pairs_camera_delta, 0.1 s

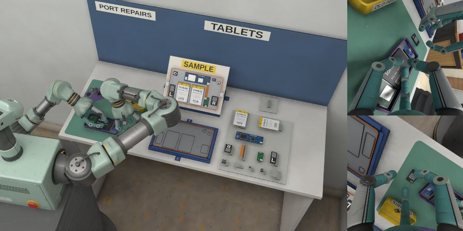R -188 45 1795, 26 65 72, -93 -4 37, 44, tips 0 -30 147, 27 15 146, -26 15 147. L -316 28 1836, 75 60 29, 54 -31 -78, 13, tips 0 15 147, 13 -8 147, -13 -7 147. Base. Camera 1499, 0 -61 -79

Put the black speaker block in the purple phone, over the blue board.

R: position x=+0 y=+0 z=+2 rotation rx=-0.1 ry=+0.1 rz=+0.0 grip=+1 thumb thumb_x=+0 thumb_y=+0 thumb_z=+0 index index_x=+0 index_y=+0 index_z=+0 middle middle_x=+0 middle_y=+0 middle_z=+0 | L: position x=-1 y=+9 z=+12 rotation rx=-0.4 ry=-1.0 rz=+0.5 grip=+40 index index_x=+19 index_y=-23 index_z=+6 middle middle_x=-17 middle_y=-27 middle_z=+5 | base forward=+0 left=+0 turn_left=+0.0
